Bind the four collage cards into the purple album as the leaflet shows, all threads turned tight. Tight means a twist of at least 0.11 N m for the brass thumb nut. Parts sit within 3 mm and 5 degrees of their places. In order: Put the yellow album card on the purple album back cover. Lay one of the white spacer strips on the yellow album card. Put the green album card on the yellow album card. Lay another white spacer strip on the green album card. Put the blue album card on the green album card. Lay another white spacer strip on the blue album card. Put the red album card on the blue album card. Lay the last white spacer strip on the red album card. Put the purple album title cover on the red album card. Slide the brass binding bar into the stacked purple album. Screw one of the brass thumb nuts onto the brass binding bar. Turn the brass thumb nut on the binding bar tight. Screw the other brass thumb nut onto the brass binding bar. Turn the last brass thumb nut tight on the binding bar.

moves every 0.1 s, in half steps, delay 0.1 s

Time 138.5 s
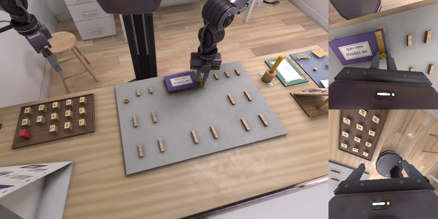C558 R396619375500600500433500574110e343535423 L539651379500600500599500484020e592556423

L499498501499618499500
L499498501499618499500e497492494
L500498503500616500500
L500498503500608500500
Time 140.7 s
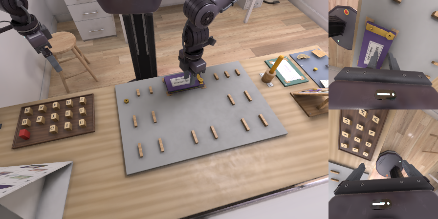C558 R396619375500600500433500575110e343535423 L519647373501600500565499424030e578551401

L390498471499398501500e415504415
L387498471500396503500e400494423
L385500472500396503500e396496433
L387498471500396500500e392492444
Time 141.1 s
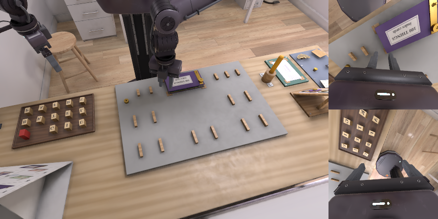C558 R396619375500600500433500575110e343535423 L495647367500600500599500490030e557550384

L387498471500396500500e390498454
L390498471499396501500e390500465
L394498472499400501500e395510474
L419498479499424501500e419510485
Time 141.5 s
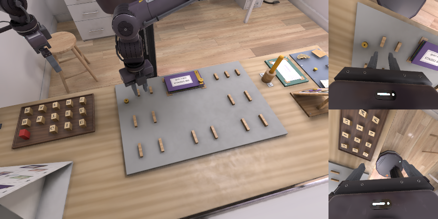C558 R396619375500600500433500575110e343535423 L470647360500600500578500563030e533550375

L451500488500452500500e446496495
L480498493500476500500e470488500
hold
L504498502499500501500
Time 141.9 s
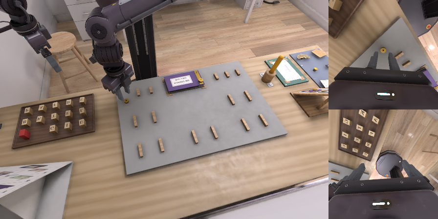C558 R396619375500600500433500575110e343535423 L459647357500600500554500584030e525549375

hold
L501500501
L501506501
L503514503
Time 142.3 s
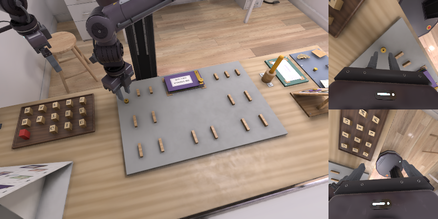C558 R396619375500600500433500574110e343535423 L460647357500600500554500584030e526549375

L504528502
L504542502
L501538501
L501524501500500500484
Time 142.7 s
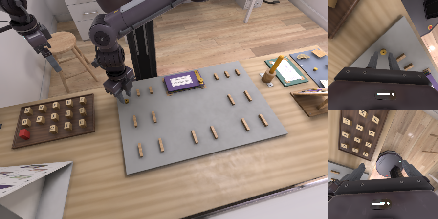C558 R396619375500600500433500575110e343535423 L460655357500600500554500584030e525554374

L501510501
L501502504
hold
hold
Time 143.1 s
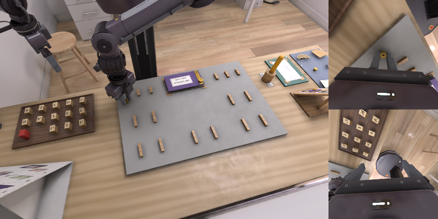C558 R396619375500600500433500575110e343535423 L460657357500600500554500584019e524555374

hold
L501498501500500500495
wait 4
L503498503
hold
hold
L501486501
L503472503
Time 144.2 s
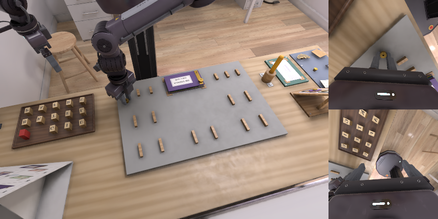C558 R396619375500600500433500575110e343535423 L460657357500600500554500584019e524555374

L503458503
L506452503500496500500
L522464510500482500500
L543484520500464500500
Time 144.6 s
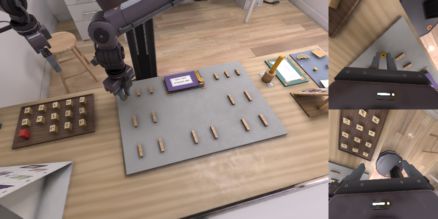C558 R396619375500600500433500575110e343535423 L460649357500600500553500585019e526551375

L571492533499440501500e569482513
L594492544500420500500e587480521
L604490549501412501500e600496530
L605492550500410500500e602504537
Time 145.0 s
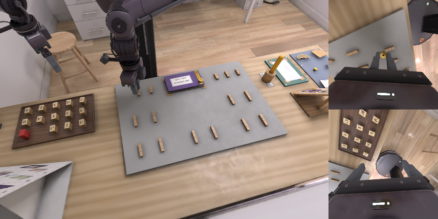C558 R396619375500600500433500575110e343535423 L477646365500600499505501600019e547548380

L604492549501410499500e594488547
L601490549503410500500e592488557
L601490549500408500500e597502568
L604492549500408500500e595510581
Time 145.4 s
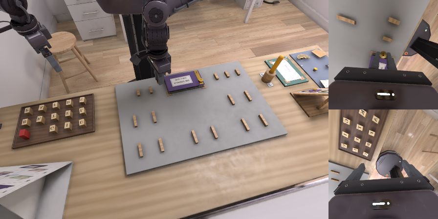C558 R396619375500600500433500575110e343535423 L500644375500600500440500580019e569547393

L604492549501410499500
L603490547500410500500
L603492547500410500500
L596492546500418500500
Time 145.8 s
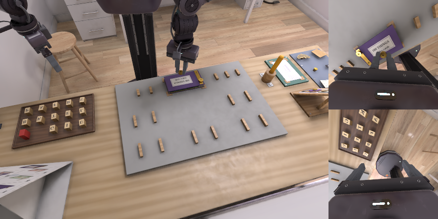C558 R396619375500600500433500575110e343535423 L522642386500600499403500523019e589552417

L569494534501440499500
L540496520501464499500
L517498506501484499500
hold
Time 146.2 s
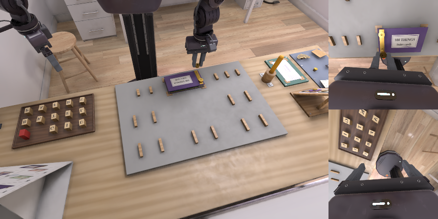C558 R397619376500600500433500575110e343535423 L536641392500600500401500484019e595557431

L501500501500500500500
L500498503
hold
L500500503499498499500
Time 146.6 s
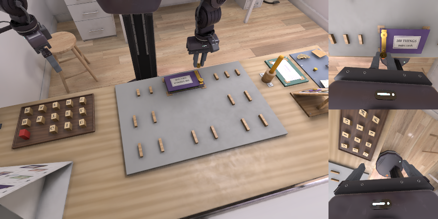C558 R396619375500600500433500575110e343535423 L536641392500600500401500483019e595557432

L500504503500492500500
L498508504500486500500
L498518504500486500500
L498528504500488500500
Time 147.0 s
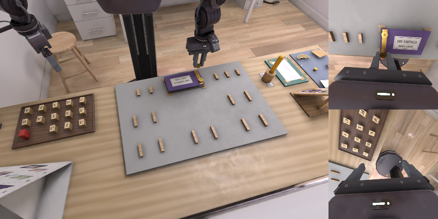C558 R396619375500600500433500575110e343535423 L536643392500600500403500476019e595558431

L500528503
L500522503
L500516503
L501512501
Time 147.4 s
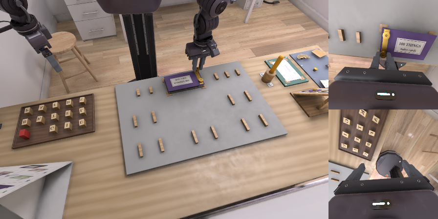C558 R396619375500600500433500575110e343535423 L535649392500600500404500472019e594559430

L500508500
L500508500
hold
hold
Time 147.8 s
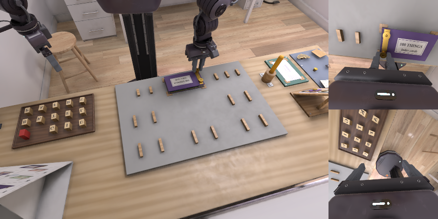C558 R396619376500600500433500575110e343535423 L536649393500600500404500472019e594559430

L500504500
L500500500
L500496500
L499492501
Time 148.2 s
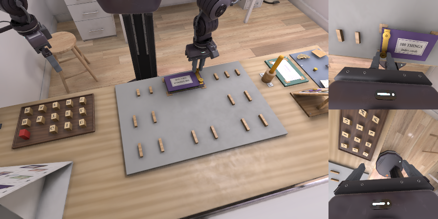C558 R396619375500600500433500575110e343535423 L536649392500600500404500472019e594559430

L499492501e499490496
hold
L500502500
L500504503
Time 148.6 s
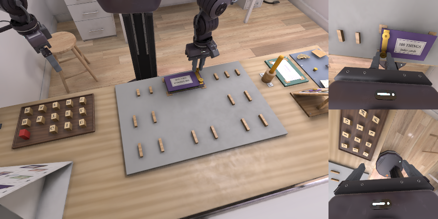C558 R396619375500600500433500575110e343535423 L535648392500600500404500472019e594558429

L500506503
L500508503
L500506500
L500504500
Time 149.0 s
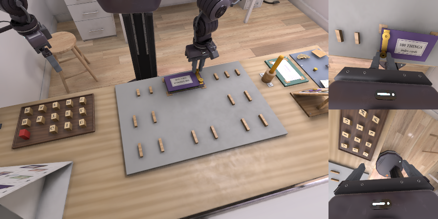C558 R396619375500600500433500575110e343535423 L535650392500600500404500472019e594558429

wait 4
L499500501
hold
L499500501499500501500
hold
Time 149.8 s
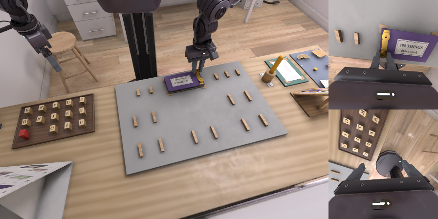C558 R396619375500600500433500575110e343535423 L535651392500600500404500472019e594558428

hold
L499500501500548500500
L499500501500598500500
L499500501500616500500
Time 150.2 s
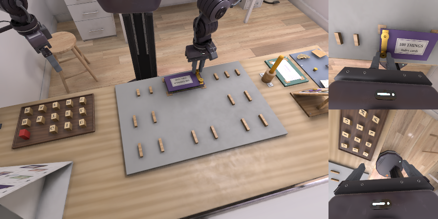C558 R396619375500600500433500575110e343535423 L536651392500600500401500486019e594558429

L500500500500616500500e499496499
L500500500500616500500
L500500500500618500500
L500500500500618500500e500494497
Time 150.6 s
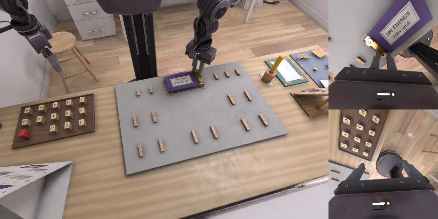C558 R396619375500600500433500575110e343536423 L536651392500600500425500567019e594558429

L500500500499616499500
L499500501499616499500
L499500501500616500500e500496497
L499500501500616500500
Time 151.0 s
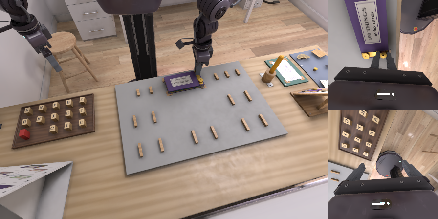C558 R396619375500600500433500575110e343536423 L536651392500600500516500599019e594558428

L499500501500616500500
L499500501500616500500e499494496
L499500501500616500500
L498500504500616500500
